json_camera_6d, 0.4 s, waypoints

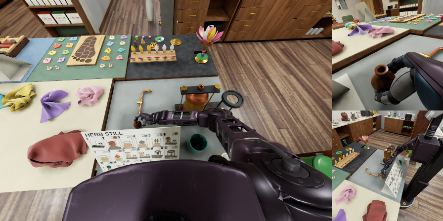R -175 86 687, -62 68 39, -55 -74 39, 41, tips 12 10 105, 20 63 105, 5 64 105, -8 34 50, -18 33 45. Base. Camera 715, 0 -47 -88
{"arm": {"position": [-0.175, 0.086, 0.687], "rotation": [-0.555, -0.030, -0.832, -0.551, -0.735, 0.394], "gripper": 0.041, "thumb": [0.012, 0.010, 0.105], "index": [0.020, 0.063, 0.105], "middle": [0.005, 0.064, 0.105], "ring": [-0.008, 0.034, 0.050], "little": [-0.018, 0.033, 0.045]}, "base": [0.000, 0.000, 0.000]}

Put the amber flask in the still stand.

{"arm": {"position": [-0.174, 0.085, 0.684], "rotation": [-0.553, -0.031, -0.833, -0.552, -0.735, 0.394], "gripper": 0.026, "thumb": [0.014, 0.035, 0.100], "index": [0.019, 0.051, 0.102], "middle": [0.005, 0.053, 0.102], "ring": [-0.008, 0.035, 0.047], "little": [-0.018, 0.034, 0.043]}, "base": [0.000, 0.000, 0.000]}
